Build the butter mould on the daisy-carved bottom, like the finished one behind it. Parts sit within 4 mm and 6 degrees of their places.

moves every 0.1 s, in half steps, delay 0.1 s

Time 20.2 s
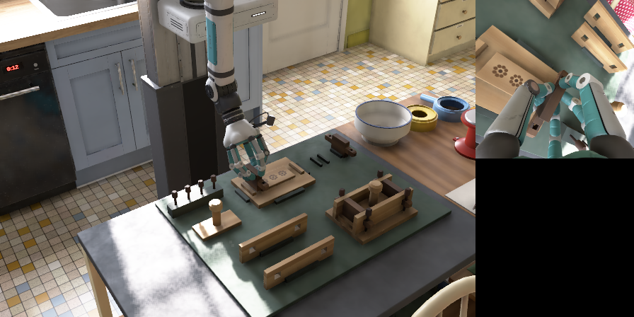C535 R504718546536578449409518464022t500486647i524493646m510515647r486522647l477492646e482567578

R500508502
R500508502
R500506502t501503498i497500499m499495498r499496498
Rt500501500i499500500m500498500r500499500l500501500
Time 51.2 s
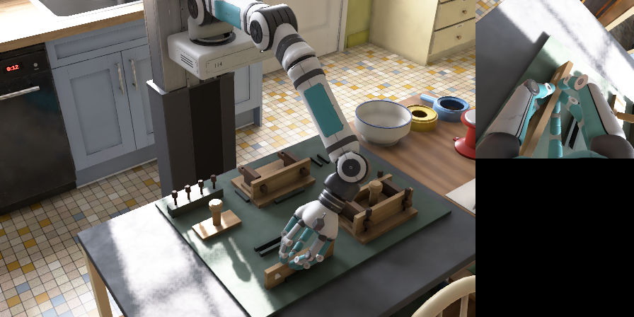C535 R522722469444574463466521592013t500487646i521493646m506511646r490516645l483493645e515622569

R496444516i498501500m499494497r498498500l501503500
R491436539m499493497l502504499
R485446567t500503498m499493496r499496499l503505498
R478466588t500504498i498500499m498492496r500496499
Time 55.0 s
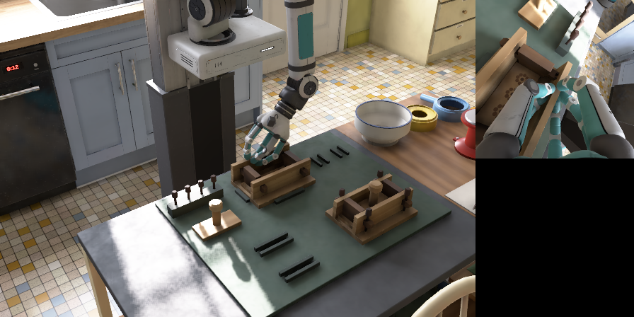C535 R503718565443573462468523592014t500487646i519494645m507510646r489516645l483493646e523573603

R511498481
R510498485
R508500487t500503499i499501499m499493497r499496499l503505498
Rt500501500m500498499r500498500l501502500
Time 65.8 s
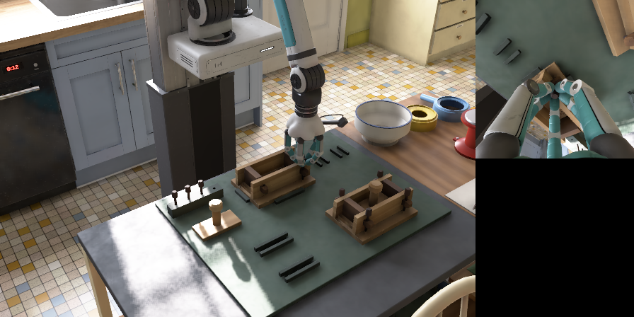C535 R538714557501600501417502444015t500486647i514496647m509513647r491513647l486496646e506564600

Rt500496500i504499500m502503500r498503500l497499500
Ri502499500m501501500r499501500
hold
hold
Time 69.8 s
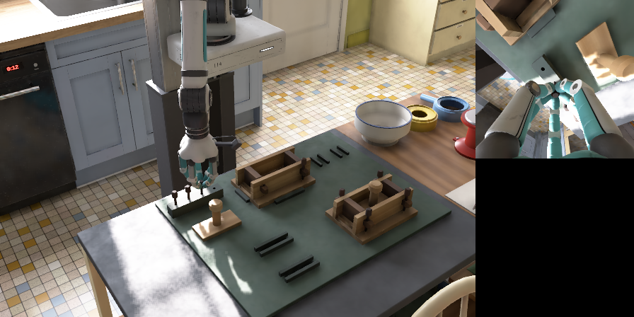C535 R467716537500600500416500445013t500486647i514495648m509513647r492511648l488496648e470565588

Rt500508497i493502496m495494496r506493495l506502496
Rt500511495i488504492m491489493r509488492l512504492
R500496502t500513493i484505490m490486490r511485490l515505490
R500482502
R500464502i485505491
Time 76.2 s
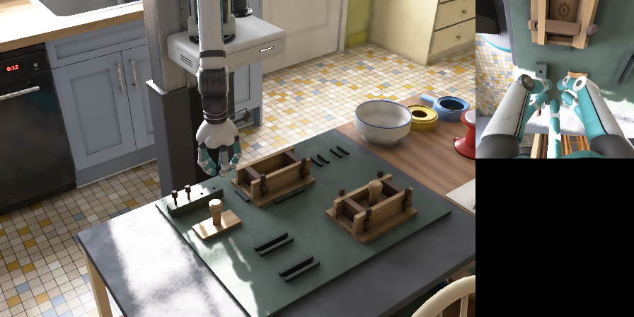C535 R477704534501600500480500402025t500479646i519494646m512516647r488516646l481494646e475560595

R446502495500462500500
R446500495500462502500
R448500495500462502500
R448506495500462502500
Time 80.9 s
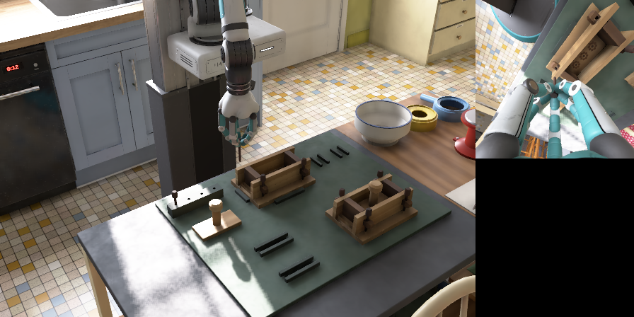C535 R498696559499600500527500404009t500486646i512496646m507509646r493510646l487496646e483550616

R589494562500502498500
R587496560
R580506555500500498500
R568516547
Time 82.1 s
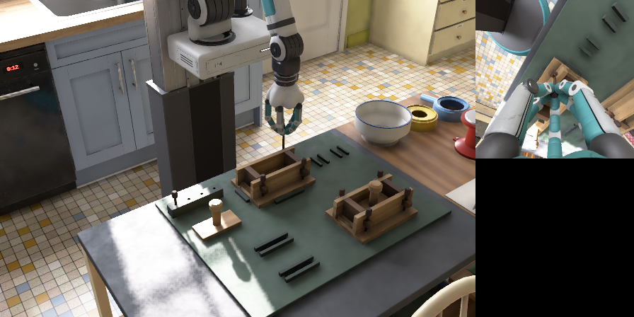C535 R525701577500600500527500404009t500486646i512496646m507509646r493510646l487496646e494551618

hold
hold
R496500499
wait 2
R496498499
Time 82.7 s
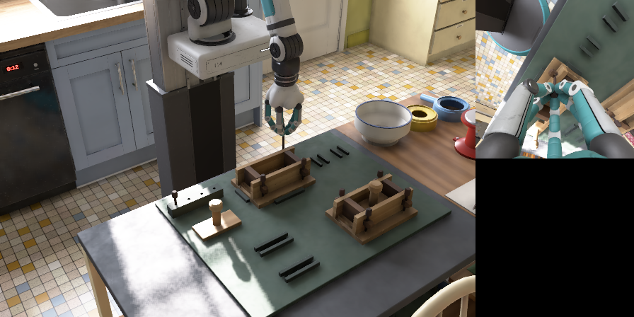C535 R525702577500600500527500404009t500486646i512496646m507509646r493510646l487496646e494551618

hold
hold
R498504500502500502500
R498508498506500503500
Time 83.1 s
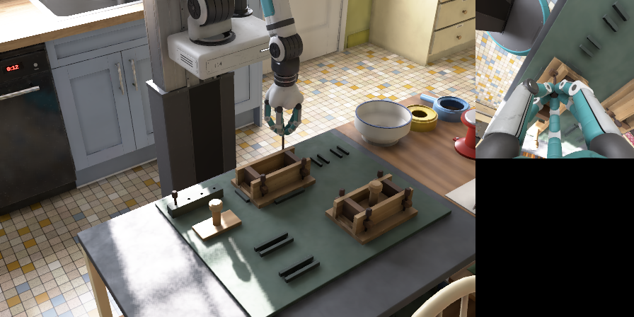C535 R525702577499600501527501404009t500486646i512496646m507509646r493510646l487496646e494551617

R500512498
R498514498
R498522500
R498528502
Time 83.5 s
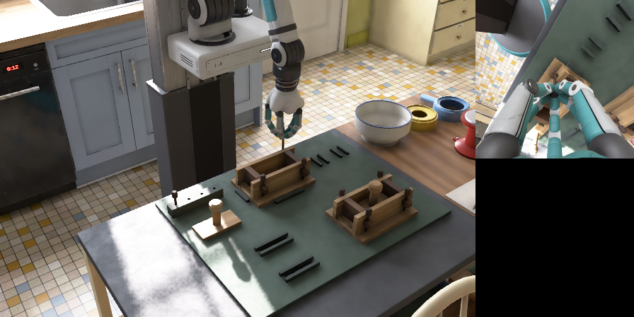C535 R525705576499600503527503404009t500486646i512496646m507509646r493510646l487496646e496553615

R498530502
R498530500
R498526500
R498518500t500507496i489503494m494491495r506491494l510504494
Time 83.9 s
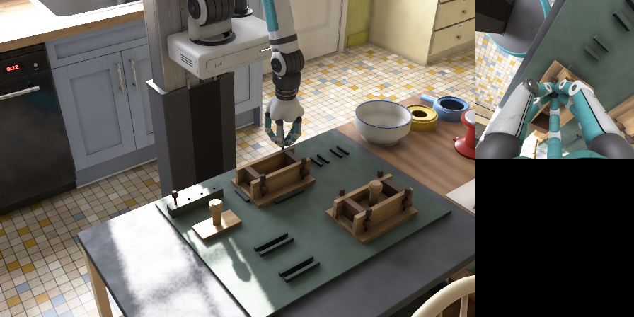C535 R525712576499600503527503404009t500486646i512496646m507509646r493510646l487496646e501557609

Rt500502499i496501498m498497498r502497498l504502498
R496500501t500499500i501500500m500501500r499500500l499500500
hold
Rt500499500m500501500r500501500
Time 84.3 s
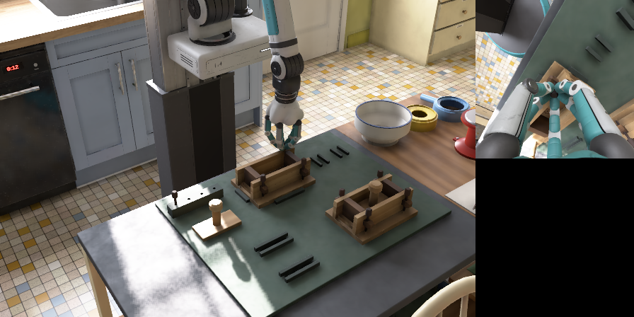C535 R525713576499600503527503404012t500485646i513496647m508511646r491511646l485495647e501557608

Ri501500500m501501500r500501500l499500500
Rt500497500i503499500m502502500r498502500l497499500
Rm502502499r498502499l497499499
Rt500498500i503499500m502502500
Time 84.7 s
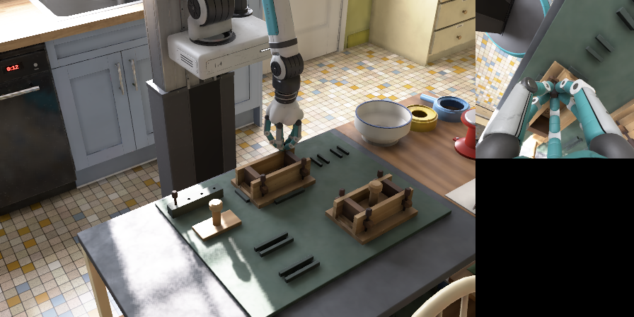C535 R525713576499600503527503404017t500482646i515495647m509512646r490513646l484495646e501558608

Rm502502500r499502500l499499500
Ri502499500m501502501r499502501
hold
hold
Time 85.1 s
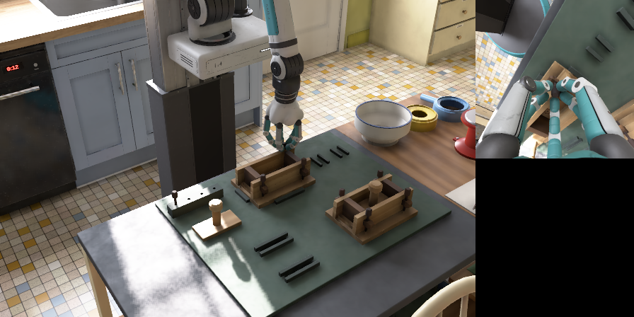C535 R525713576499600503527503404020t500482646i518494647m511514646r489515646l482494646e501558608

hold
Rt500499500
hold
hold
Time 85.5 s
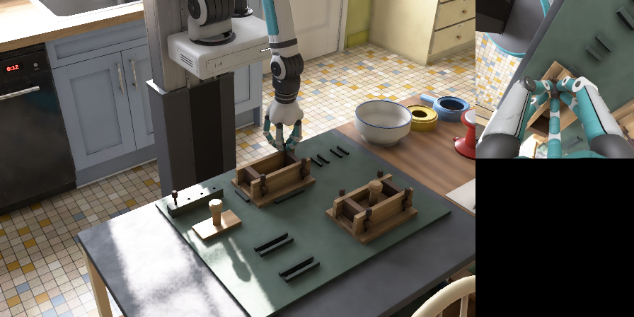C535 R525713576499600503527503404021t500481646i518494647m511515646r489515646l482494646e501558608

hold
hold
hold
R498478502t500497500i503499500m502503500r498503500l497499500
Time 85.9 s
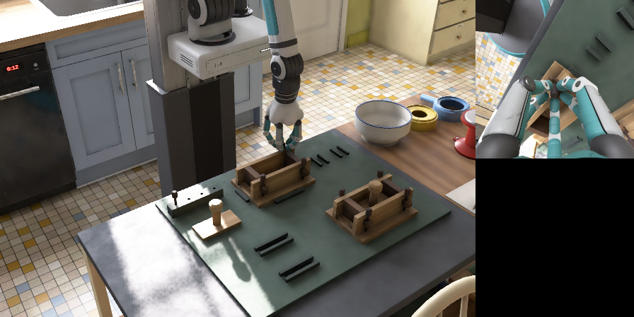C535 R525713576499600503527503404021t500481646i518494647m511515646r489515646l482494646e501558608

R494458499t500499500i501499500m501502500r499502500l498500500
R479442487
R457440472
R431460457
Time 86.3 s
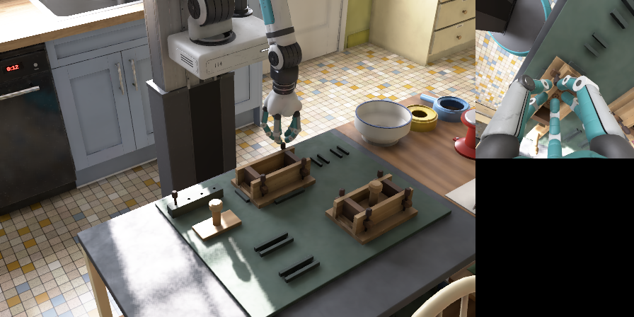C535 R521703573499600502527503404025t500480646i519493647m512516646r488517646l481494646e493552615

R413488444
R405502437498500500500
R404504435
R403502437
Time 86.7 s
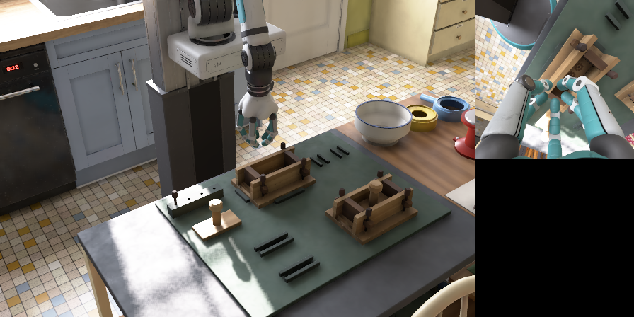C535 R501701561500600502527502404025t500480646i519493647m512516646r488517646l481494646e485552610

R403504437
R405504437498500502500
R405504437
R405504437
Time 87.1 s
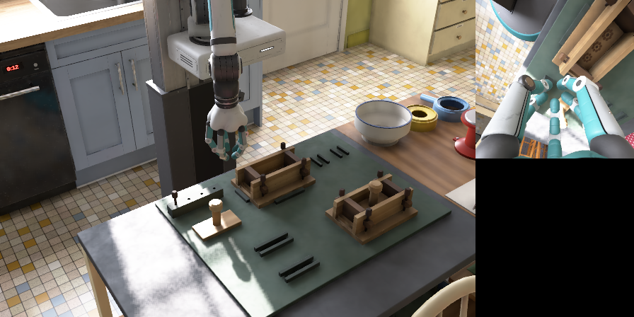C535 R481702547500600502527502404025t500480646i519493647m512516646r488517646l481494646e476555603

R405504437498500500500
R405504437
R407506439
R413512442498500502500
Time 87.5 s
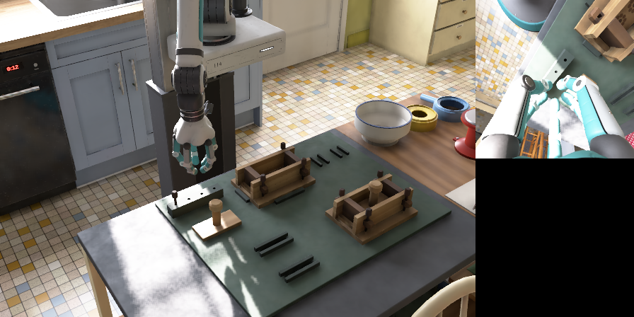C535 R461703533501600501527501404025t500480646i519493647m512516646r488517646l481494646e467560595

R424520450
R455530472
R485534492
R500522502
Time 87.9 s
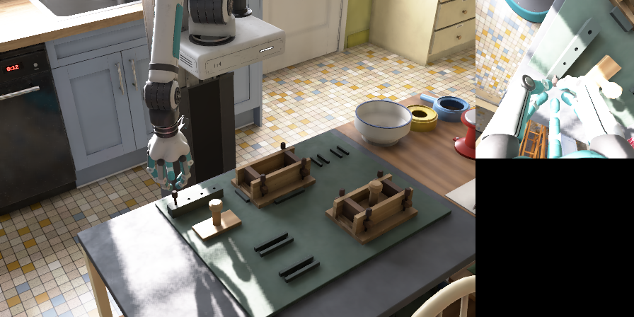C535 R450710526500600501527501404025t500480646i519493647m512516646r488517646l481494646e462567588

hold
R500498502498500500500
R500498502
hold
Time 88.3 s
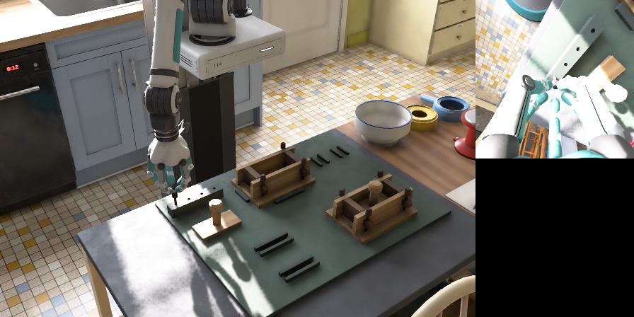C535 R450711526500600500527500404025t500480646i519493647m512516646r488517646l481494646e462567587

hold
hold
hold
R501498504
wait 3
R502512502
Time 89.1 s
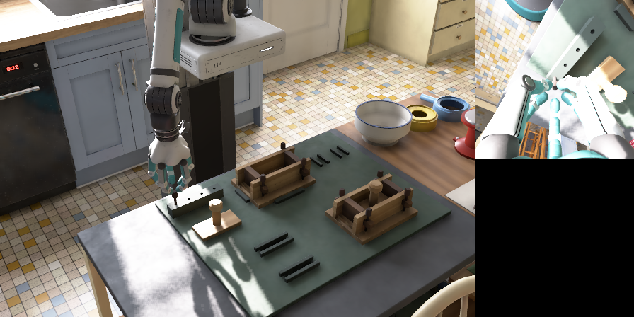C535 R450711526500600500527500404025t500480646i519493647m512516646r488517646l481494646e462567587

R504524503t500501500i499501500m499499500r501499500l501500500
R502528502t500504500i496502500m497496500r503496500l504501500
R500522502i495502500
R500512502t500504500i495502500m497496500r503496500l504501500
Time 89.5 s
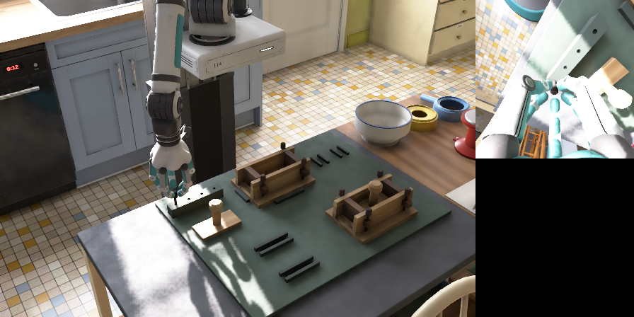C535 R451715526500600500527500404022t500481646i518494647m511516647r489516647l481494646e461569585

Rt500504500i495502500m497496500r503496500l504501500
Rt500504500i495502500m497496500r503496500l504501500
Rt500504500m498496500r503496500l505502500
Rt500502499i496501498m498497498r502496498l503501498
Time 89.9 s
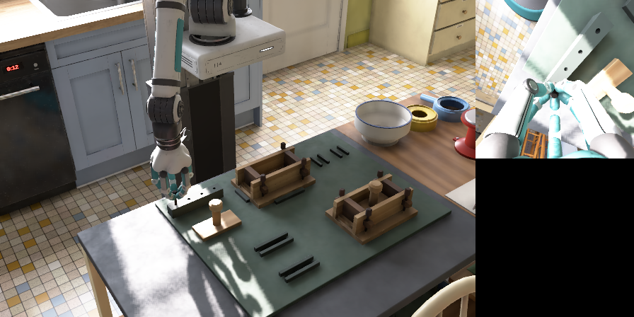C535 R451717526500600500527500404012t500486647i513496647m508511647r492512647l486495647e461570584

Rt500505497i490503494m495492494r506492494l508503495
Rt500509494i485505490m491488490r509487490l513505491
Rt500510494i484505490m491487491r509487490l515505491
R500494502i485505490m491488491l514505491
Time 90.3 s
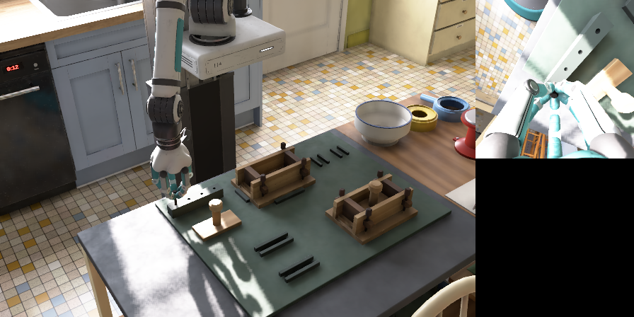C535 R451717526500600500527500404009t500487646i512496647m507510646r493510647l487495646e461570584

R500480502
R501462504
R507442509
R518430516
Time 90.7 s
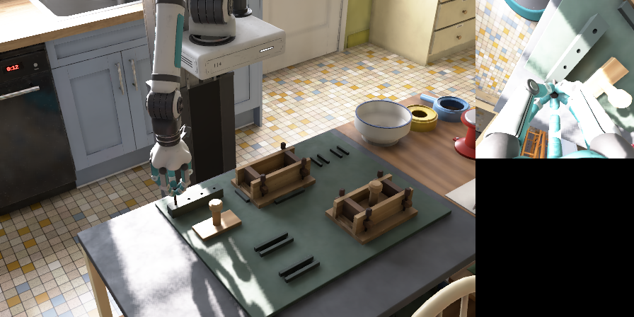C535 R451711527500600500527500404009t500487646i512496647m507510646r493510646l487495646e462566588

R544442534
R570464552
R581478559
R583484559
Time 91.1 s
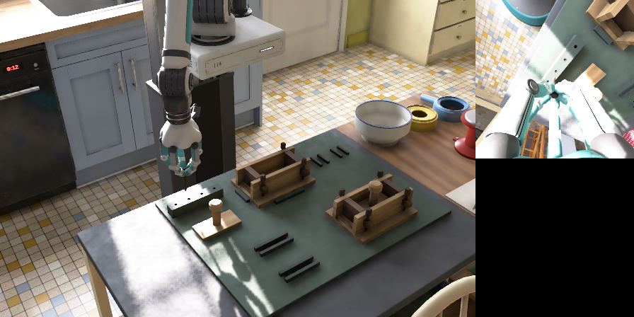C535 R460701533500600500527500404009t500487646i512496646m507510646r493510646l487495646e467559596

R583486561
R583484561
R581484561
R579486559
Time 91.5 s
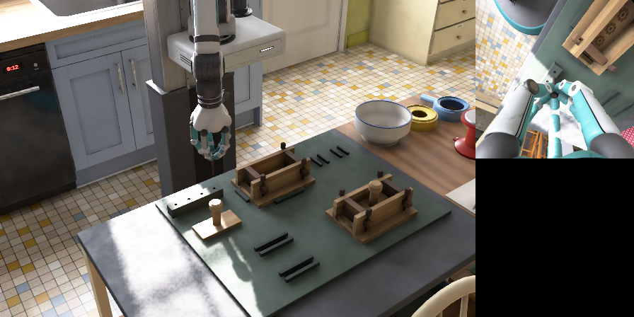C535 R480698547500600499527500404009t500487646i512496646m507510646r493510646l487495646e477552609

R574496554
R564506547
R537518527
R511524510
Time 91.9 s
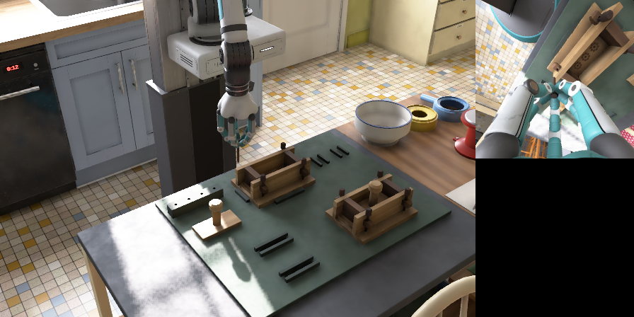C535 R494697557500600499527500404009t500487646i512496646m507510646r493510646l487495646e481551613

R500520502
R498508500
R498500500
hold
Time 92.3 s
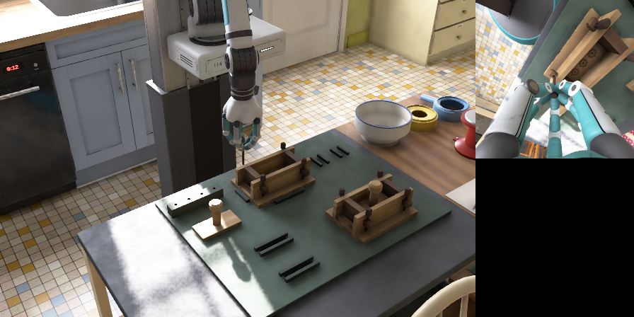C535 R496701558500600500527500404009t500487646i512496646m507510646r493510646l487495646e482552610

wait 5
R498500500
hold
hold
hold
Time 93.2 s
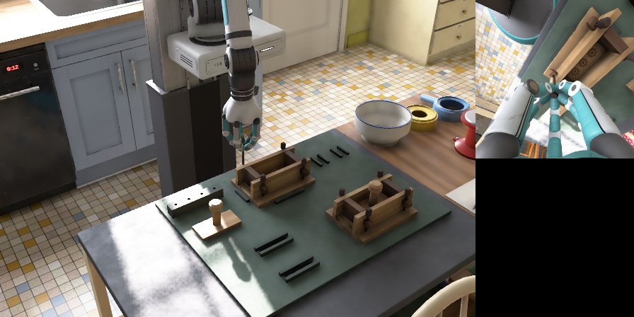C535 R496702558500600500527500404009t500487646i512496646m507510646r493510646l487495646e482552610

R496504499500500498500t500510494i485504491m492489492
R496510499502500498500
R498514500502500498500
R500516500
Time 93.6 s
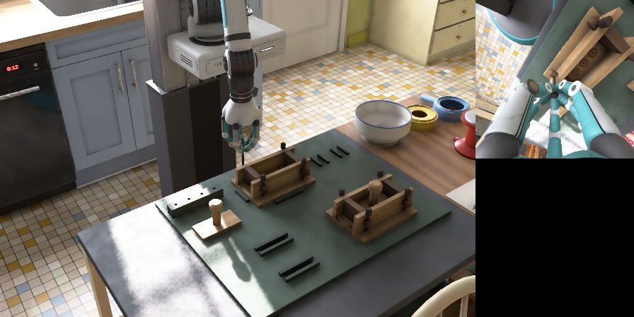C535 R496704558501600501527501404009t500487646i512496647m507510646r493510646l487495646e482553608

R498520500
R498528502
R498532502
R500532502
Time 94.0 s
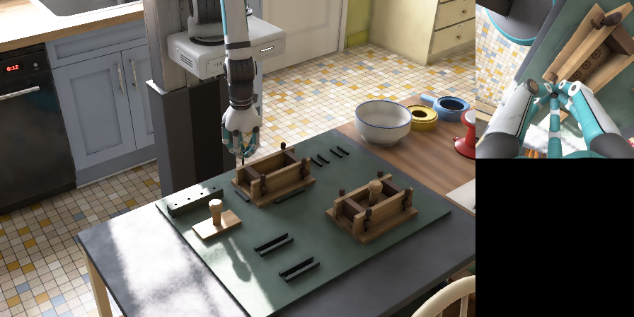C535 R496710558501600501527501404009t500487646i512496647m507510646r493510646l487496646e484556602

R500524500
R498516502t500507496i489503493m493492494r507491493l510503494
R498508502t500503499i496501498m498497498r502497498l504501498
Rt500499500i501500500m501500500r500501500l499500500
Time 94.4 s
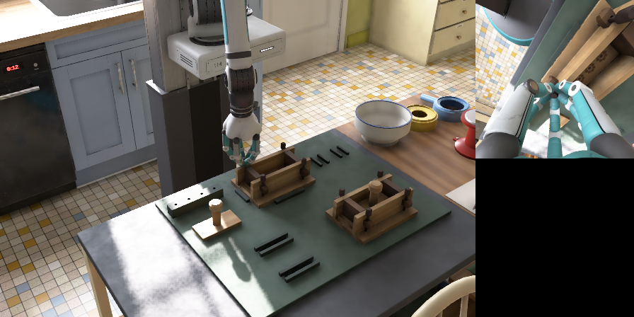C535 R496714558501600501527501404010t500487646i512496647m507510646r492511646l487495646e485558599

hold
Rt500499500m500501500r499500500l499500500
Ri501500500m500501500r499500500
Rt500497500i503499500m502503500r498502500l497499500
Rt500496499i504498499m502503499r498503499l497499499
Ri503499500
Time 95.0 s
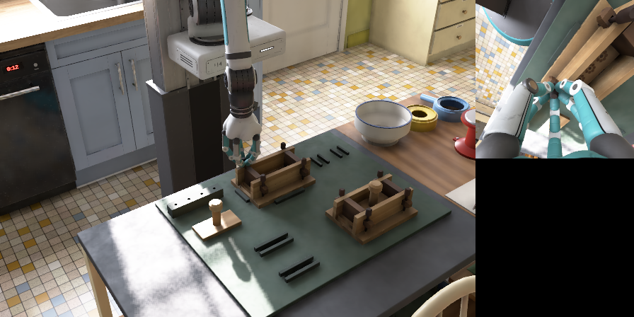C535 R496714558501600501527501404016t500484646i515495647m509513647r491513647l484495646e485558599

Rt500499500i503499500m502502500r498502500l499500500
Rt500500501
Rt500500501
hold
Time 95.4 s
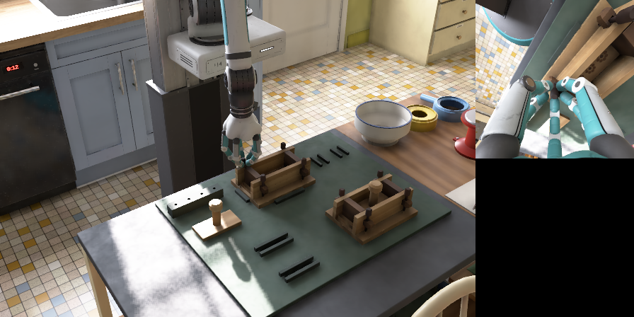C535 R496714558501600501527501404021t500481646i518494647m511515646r489515646l482494646e485558599

hold
R498478502t500496500i503499500m503504500r498503500l496499500
R498458500498502498500t500498500i502499500m502502500r499502500l498499500
R495452495495516493500t500495500i505498500m503504500r497504500l495498500
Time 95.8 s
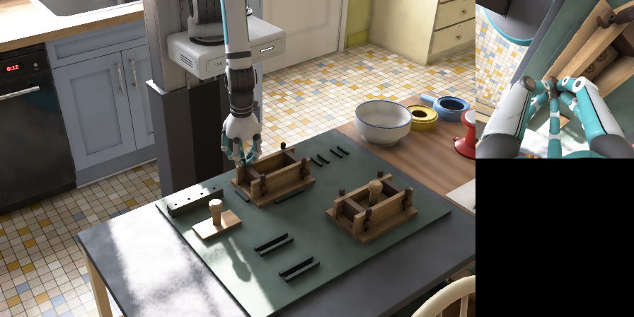C535 R496711558502600501527500404025t500479647i519494646m512516646r488516646l481494646e484556602

R492456487491532489500t500493500i507498500m504506500r496506500l493498500
R488470480490544485500t500490500i509497500m506508500r494508500l490497500
R485484474488550484500t500491500i509497500m505508500r494508500l491497500
R486492470488554486500m504505501l494498501
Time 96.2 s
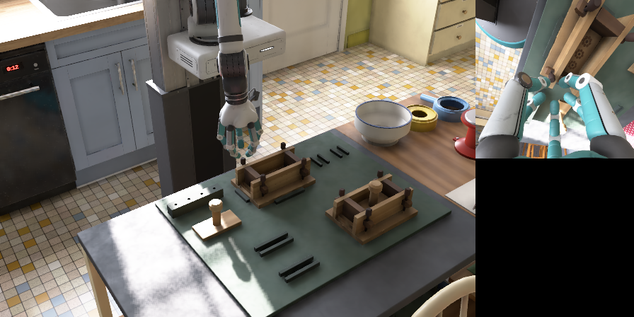C535 R494703554510599493501492400041t500471647i527491646m517523646r483523646l473491646e479552609

R486494470490556487500
R486496470489558489500
R486496468489556490500
R486496468491556493500
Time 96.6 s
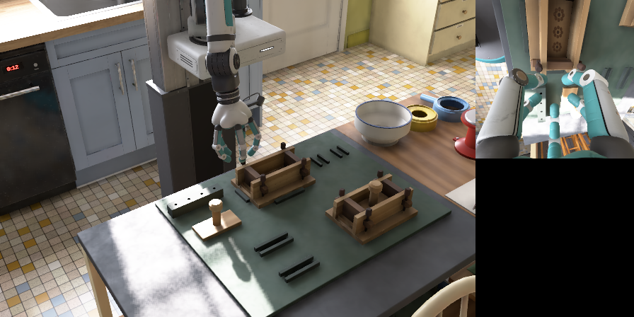C535 R491702547513597480459486410050t500467647i531490646m519526647r480527646l469490647e478552609

R486496466491556491500
R486496466489556490500
R484496468487556490500
R488496470489550490500
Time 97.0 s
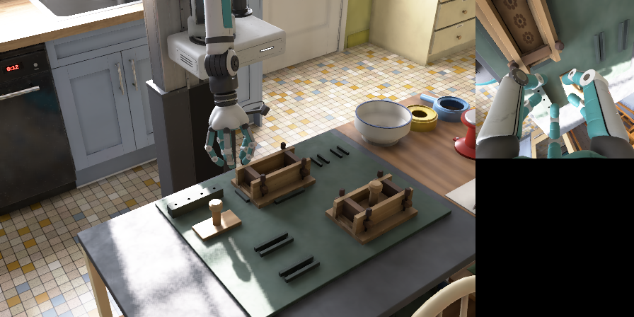C535 R488701539508594468425485436050t500467647i532490646m519526647r480527646l469490647e478553607

R489496474489544489500
R489494474489542489500
R488496472488544486500
R488496468486548484500
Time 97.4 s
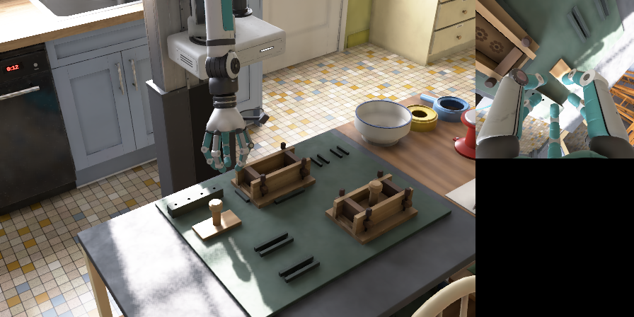C535 R486701533503591459406488467050t500467647i532490646m519526647r480527646l469490647e478554605

R486496466484550482500
R486496466485552480500
R486496466485552480500
R486496466484552482500
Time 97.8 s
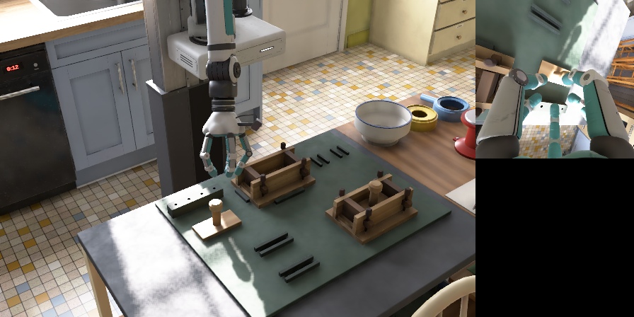C535 R483700525498586449400500505050t500467647i532490646m519526647r480527646l469490647e479556602

R485496464482554482500
R485496464482552484500
R486500466485550488500
R490508470489544492500
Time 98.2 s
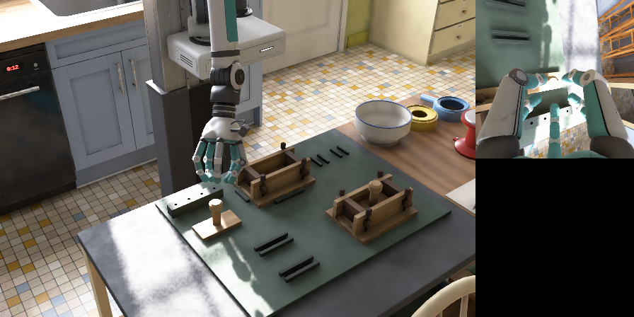C535 R480700516487580442411515542050t500467647i532490646m519526647r480527646l469490647e481559597

R494522481494528497500
R497528492498512500500
R496518499
hold
